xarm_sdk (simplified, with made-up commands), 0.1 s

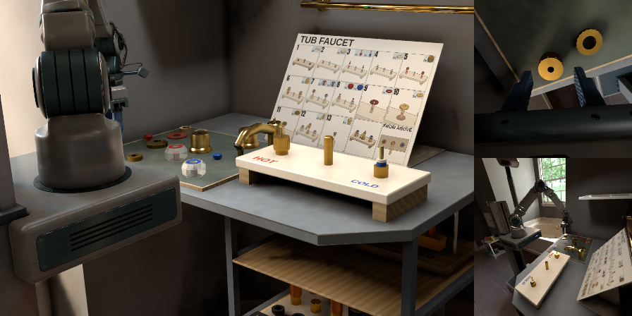R 402 375 68, 0 -1 -100, -28 -96 1, 52. Base. Camera -558 -961 496, 69 66 -30, 68 -73 -4
arm.set_servo_cartesian([402.3, 375.1, 68.3, 179.7, 0.1, -16.0])
arm.set_gripper_position(402)
base.move(0.0, 0.0, 0.0)

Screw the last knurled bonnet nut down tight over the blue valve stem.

arm.set_servo_cartesian([401.6, 377.4, 65.1, 180.1, 0.2, -15.5])
